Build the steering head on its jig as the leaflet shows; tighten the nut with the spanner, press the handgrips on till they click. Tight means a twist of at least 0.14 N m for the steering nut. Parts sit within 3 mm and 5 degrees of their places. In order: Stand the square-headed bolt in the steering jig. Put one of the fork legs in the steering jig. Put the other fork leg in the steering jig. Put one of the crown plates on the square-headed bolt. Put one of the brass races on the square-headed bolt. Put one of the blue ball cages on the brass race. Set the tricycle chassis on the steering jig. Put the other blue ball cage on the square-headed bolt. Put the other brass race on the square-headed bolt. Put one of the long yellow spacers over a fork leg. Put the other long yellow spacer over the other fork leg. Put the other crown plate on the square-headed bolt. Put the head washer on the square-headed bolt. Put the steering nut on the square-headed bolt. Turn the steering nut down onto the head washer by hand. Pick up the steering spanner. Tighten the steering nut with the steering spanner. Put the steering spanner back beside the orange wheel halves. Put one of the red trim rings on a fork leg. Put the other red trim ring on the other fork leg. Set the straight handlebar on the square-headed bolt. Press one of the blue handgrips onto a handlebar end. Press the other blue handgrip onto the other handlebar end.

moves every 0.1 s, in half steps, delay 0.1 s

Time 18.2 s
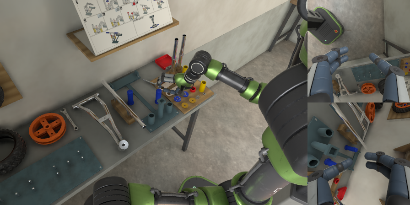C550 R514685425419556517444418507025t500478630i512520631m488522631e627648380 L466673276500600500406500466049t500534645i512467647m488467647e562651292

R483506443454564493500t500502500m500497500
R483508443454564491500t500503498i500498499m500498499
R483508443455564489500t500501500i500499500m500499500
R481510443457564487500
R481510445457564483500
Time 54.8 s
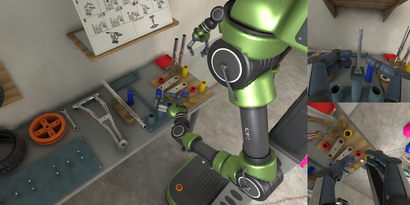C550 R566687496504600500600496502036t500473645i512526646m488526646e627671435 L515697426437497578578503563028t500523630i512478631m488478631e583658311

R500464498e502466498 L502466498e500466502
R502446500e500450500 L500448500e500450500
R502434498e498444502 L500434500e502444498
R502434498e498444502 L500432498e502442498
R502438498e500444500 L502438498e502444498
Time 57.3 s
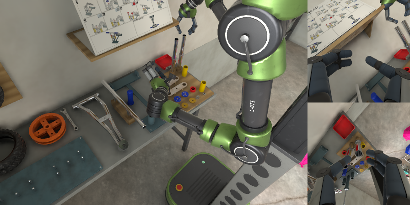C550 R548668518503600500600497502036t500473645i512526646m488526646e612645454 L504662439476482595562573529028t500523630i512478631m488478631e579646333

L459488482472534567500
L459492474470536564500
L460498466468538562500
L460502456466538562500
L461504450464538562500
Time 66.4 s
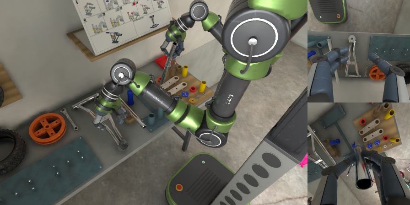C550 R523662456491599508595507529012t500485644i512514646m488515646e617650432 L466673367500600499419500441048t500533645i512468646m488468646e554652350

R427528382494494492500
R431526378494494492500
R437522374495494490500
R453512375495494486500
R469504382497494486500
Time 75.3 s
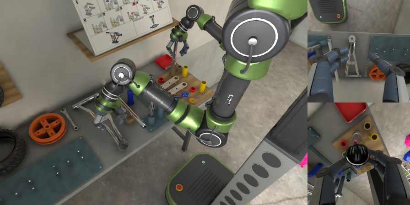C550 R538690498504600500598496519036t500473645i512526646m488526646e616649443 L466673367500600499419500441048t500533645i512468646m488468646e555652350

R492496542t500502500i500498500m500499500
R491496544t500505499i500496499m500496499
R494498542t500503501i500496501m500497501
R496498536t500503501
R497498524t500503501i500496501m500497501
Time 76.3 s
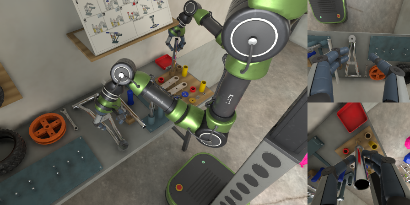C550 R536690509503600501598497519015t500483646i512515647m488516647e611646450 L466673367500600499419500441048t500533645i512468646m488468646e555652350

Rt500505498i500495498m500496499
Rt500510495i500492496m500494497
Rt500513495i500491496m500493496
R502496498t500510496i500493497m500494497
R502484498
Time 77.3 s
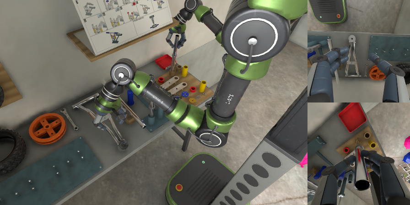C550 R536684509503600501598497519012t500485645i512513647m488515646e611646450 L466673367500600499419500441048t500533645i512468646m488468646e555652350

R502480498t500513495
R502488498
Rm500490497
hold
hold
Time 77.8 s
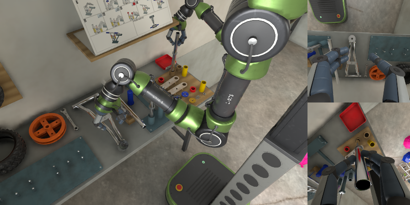C550 R536680509503600501598497519012t500485645i512513646m488515646e610646451 L466673367500600499419500441048t500533645i512468646m488468646e555652350

R515498485
R530500468498500500500
R553506443494502504500
R569512422490504505500
R570512398488504505500
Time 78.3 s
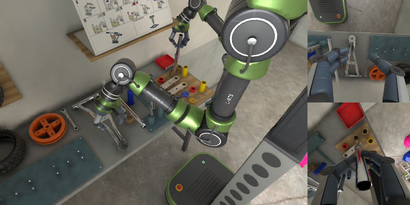C550 R541681503502600499598498519012t500485645i512513646m488515647e613647447 L466673367500600499419500441048t500533645i512468646m488468646e555652350

R555504379490504505500
R528492367
R500482364496500502500
R474474366500496500500
R455468369502494500500
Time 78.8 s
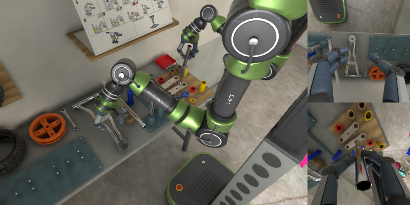C550 R548681478499600495599502517012t500485645i512513646m488515647e628651431 L466673367500600499419500441048t500533645i512468646m488468646e554652350

R443464375506494498500
R439462376506494498500
R437460376508494496500
R437458376508494496500
R443462379508496494500
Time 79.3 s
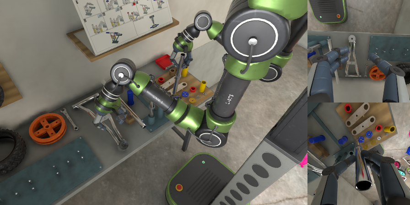C550 R536674453501600499598499521012t500485645i512513646m488515647e628651429 L466673367500600499419500441048t500533645i512468646m488468646e554652350

R453468385506496494500
R469486410t500511496i500490497m500489496
R483502441
R496508470500500500500
hold
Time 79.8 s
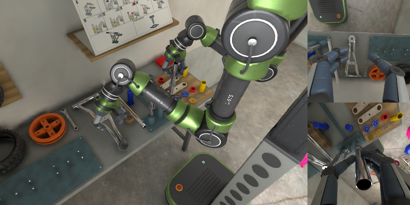C550 R528670434504600503597495523012t500485645i512513647m488515647e620651428 L466673367500600500419500441048t500533645i512468646m488468646e554652350

hold
hold
hold
R502504500
R502510500
R502514500502500498500
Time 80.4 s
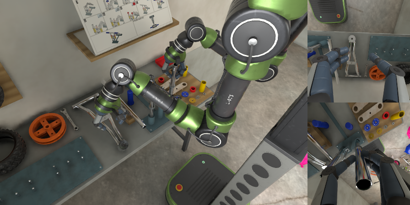C550 R528671433504600503597495523012t500485645i512513647m488515647e620651428 L466673367500600499419500441048t500533645i512468646m488468646e554652350

R502512500
R502508500
hold
R502506498
R502508498
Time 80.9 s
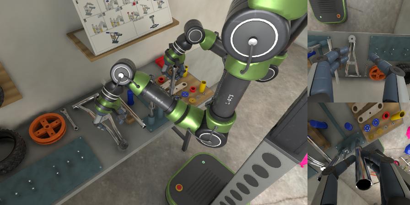C550 R528673434505600504597494523012t500485645i512513647m488515647e621651428 L466673367500600500419500441048t500533645i512468646m488468646e554652350

R502512498
R504512500
R504508500
hold
R502500500
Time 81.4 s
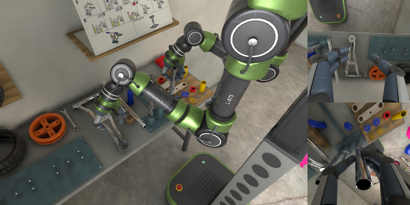C550 R528676434505600504597494523012t500485645i512513647m488515647e622651428 L466673367500600500419500441048t500533645i512468646m488468646e554652350

hold
hold
R502516498
R502536498
R504556498
R504564500
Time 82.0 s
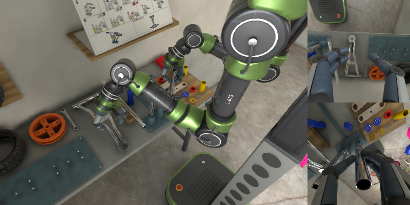C550 R527679433505600504597494523012t500485645i512513647m488515647e623651428 L466673367500600500419500441048t500533645i512468646m488468646e554652350

R504556500
R502544500t500508497i500493497m500491496
R502526500t500503499i500497499m500497499
Rt500499500i500501500m500501500
Rt500498500i500502500m500502500
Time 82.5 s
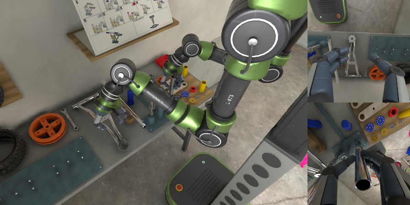C550 R527689434505600504597494523013t500484645i512513647m488515646e626651428 L466673367500600500419500441048t500533645i512468646m488468646e554652350

Rt500497500i500503500m500504500
Rt500496500i500504500m500504500
Rt500493500i500509500m500506500
Rt500495500i500507500
hold
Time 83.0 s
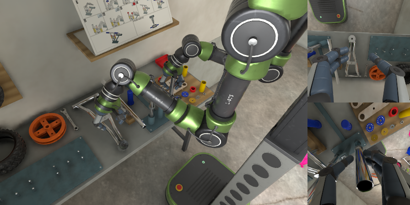C550 R528690434505600504597494523025t500478645i512520647m488521647e626651428 L466673367500600499419500441048t500533645i512468646m488468646e554652350

Rm500501500
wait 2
R502474500 L507508520500506500500
R502448500 L509518545500512500500
R502414500 L518530577498520498500
R506392502 L522540601498528498500
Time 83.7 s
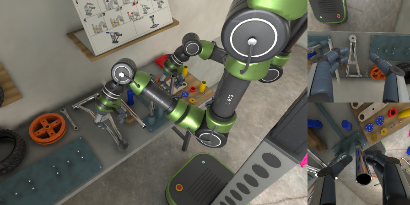C550 R528686434505600504597494523029t500476645i512523647m488523647e625651428 L466675370500600499418500443048t500533645i512468646m488468646e555652350

R519390519500506502500 L527544618498532498500
R540404542498512502500 L533548624500536498500
R566436568498518504500 L539548626500538498500
R587466585498520504500 L545546627500538496500
R603492592498518502500 L551546625500538496500
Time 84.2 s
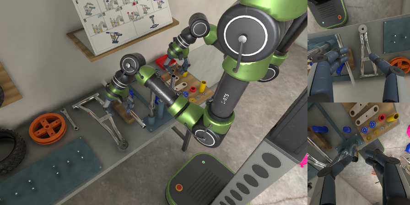C550 R532667439504600503598496518030t500476645i512523647m488523647e623651428 L471684392501600497407500462048t500533645i512468646m488468646e553652350

R607506594498516502500 L555544623502540496500
R609514594500516502500 L559544620502540496500
R609520592500516502500 L561544618504542496500
R609522592500516500500 L568544614504542496500
R607522592500514500500 L572544610504542496500
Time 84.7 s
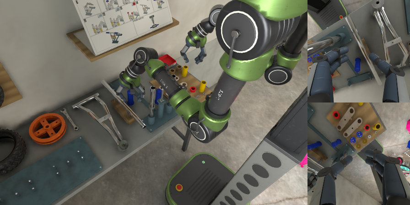C550 R553668458502600501600498506030t500476645i512523647m488523647e638651424 L482693418503600496401503489048t500533645i512468646m488468646e550651354

R607522592500514500500 L578542607504542496500
R607522592500514502500 L582544603504544496500
R605520590500514502500 L586542599504544496500
R597516584500514500500 L591542595504544498500
R578510569502512500500 L597542592506544498500
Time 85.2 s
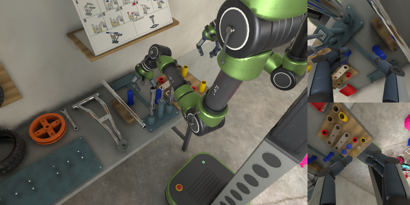C550 R575672477500600500600500496030t500476645i512523647m488523647e642650415 L498702440504600496402505520048t500533645i512468646m488468646e549651360

R557506549502508500500 L599544590506546500500
R534504530 L601544584506546500500
L604546580506546500500
L606546576504544500500
L608548572504544502500
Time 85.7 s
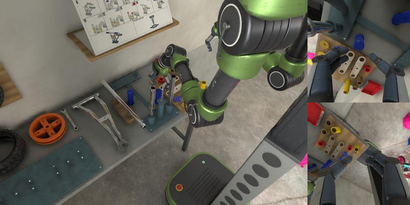C550 R586674488499600500600501490030t500476645i512523647m488523647e639650414 L518711458503600498413504550048t500533645i512468646m488468646e550650366

R502498498 L604546568504542504500
L599546562504540504500
L579536549504532502500
L558528533502524502500
L533516518502514500500
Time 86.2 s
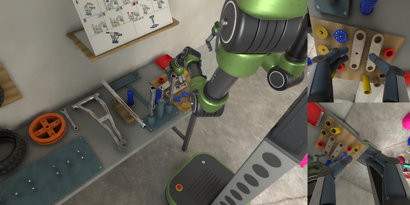C550 R586674488500600500600500490030t500476645i512523647m488523647e639650414 L538721472500600499431501572048t500533645i512468646m488468646e553648375

hold
hold
L502498498
hold
hold
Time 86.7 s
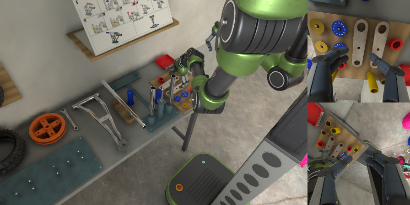C550 R586674488500600500600500490030t500476645i512523647m488523647e639650414 L542723474500600499435500576048t500533645i512468646m488468646e553648377

hold
hold
R498498496
L498498498
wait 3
L500520496
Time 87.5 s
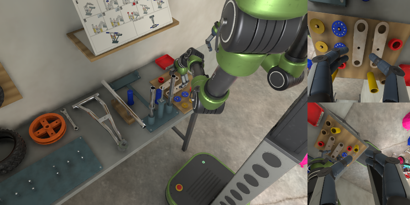C550 R586674488500600500600500490030t500476645i512523647m488523647e639650414 L542723474500600499435500576048t500533645i512468646m488468646e553648377

L500542496t500496500i500502500m500502500
L500554496502500500500t500500501i500500501m500500501
L500552498t500497500i500503500m500503500
L500546498t500497500m500503500
L500538498t500495500i500505500m500505500
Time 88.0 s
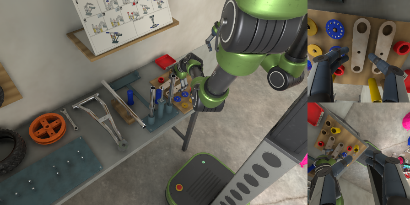C550 R586674488500600500600500490030t500476645i512523647m488523647e639650414 L542731474500600500435500576045t500531645i512469646m488469646e553647379

L500524496t500495500i500505500m500505500
L500512496t500495500m500505500
Lt500500501i500505500m500505500
Lt500501500i500501500m500499500
Lt500495498i500503499m500503499
L500498498t500489496i500506498m500506498
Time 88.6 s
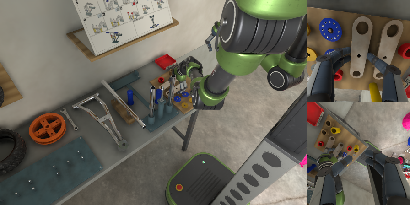C550 R586674488500600500600500490030t500476645i512523647m488523647e639650414 L542735474500600500435500576036t500528646i512475647m488475647e553647380

L500486498t500485496i500508498m500510498
L500474498i500508498m500510498
L500466498t500488497i500509498
L500466498t500489497m500511497
L502474498
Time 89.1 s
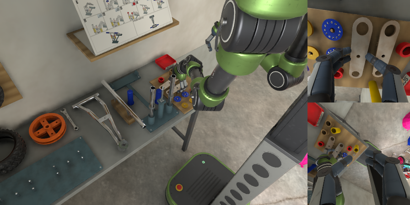C550 R586674488500600500600500490030t500476645i512523647m488523647e639650414 L542733474500600500435500576032t500524645i512475646m488474647e553647379

L500484498
hold
hold
hold
L494478492500502500500
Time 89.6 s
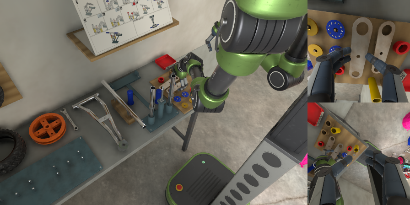C550 R586674488500600500600500490030t500476645i512523647m488523647e639650414 L542730474500600500435500576032t500524645i512475646m488474647e553647378

L487456481
L476426471498502500500
L464404460496502498500
L456388455496504498500
L451382453496504498500
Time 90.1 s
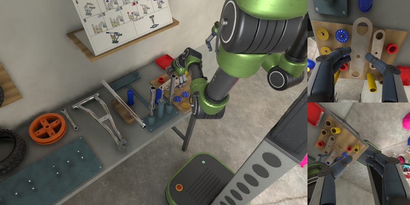C550 R586674488500600500600500490030t500476645i512523647m488523647e639650414 L538718470500600499436501577032t500524645i512475646m488475647e553649372

L445382453496504498500
L443384453496502496500
L439388450496500496500
L439390446496500496500
L439392440496500498500
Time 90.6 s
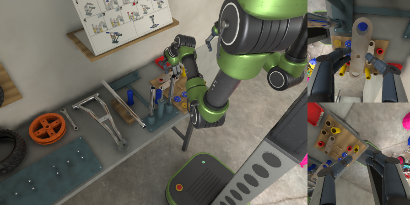C550 R586674488500600500600500490030t500476645i512523647m488523647e639650414 L526694460503600497438504578032t500524645i512475646m488475647e551651364

L442394435496498498500
L446400423
L453408411498496498500
L468420396500496500500
L484434387502494502500
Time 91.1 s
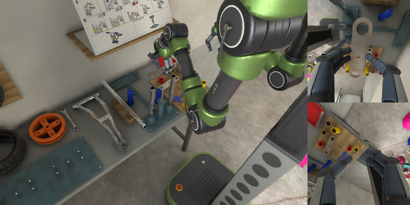C550 R586674488500600500600500490030t500476645i512523647m488523647e639650414 L515674446504600496437506577032t500524645i512475646m488475647e550651360

L503452386
L514470395502496504500
L516496423
L513514455
L505518480500498502500
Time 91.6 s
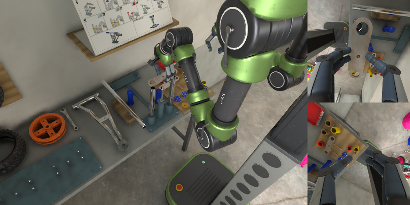C550 R586674487500600500600500490030t500476645i512523647m488523647e639650414 L515667426502600498435503576032t500524645i512475646m488475647e555651345

L502512492
hold
hold
hold
hold
hold
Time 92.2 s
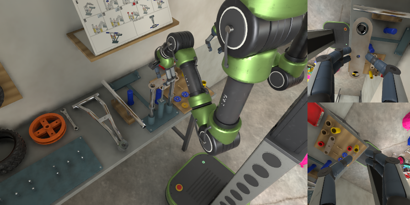C550 R586674488500600500600500490030t500476645i512523647m488523647e639650414 L516669425502600498434503575032t500524645i512475646m488475647e557651341

L502502498
L504506498
L504506496
L502504496502500498500
L502506496
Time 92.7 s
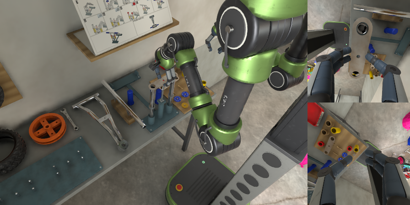C550 R586674488500600500600500490030t500476645i512523647m488523647e639650414 L516670424502600498434503575032t500524645i512475646m488475647e557651341

L502508498
L502510498500500500500
L502510498
L500508498
hold
